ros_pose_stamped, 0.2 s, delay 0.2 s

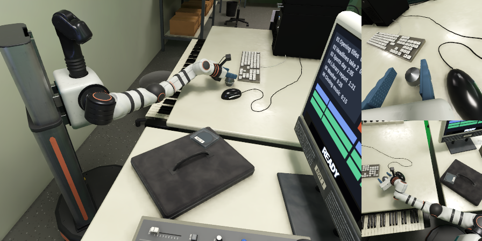R 765 -89 69, 90 -12 -41, -14 -99 0, 67. Camera -50 -908 641, 41 68 -61, 86 -52 0
pose: {position: {x: 0.7652, y: -0.0893, z: 0.0686}, orientation: {x: 0.838, y: -0.057, z: 0.542, w: 0.036}}
gripper: {position: 0.0669}

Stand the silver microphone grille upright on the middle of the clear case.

pose: {position: {x: 0.7663, y: -0.0897, z: 0.0302}, orientation: {x: 0.836, y: -0.053, z: 0.545, w: 0.036}}
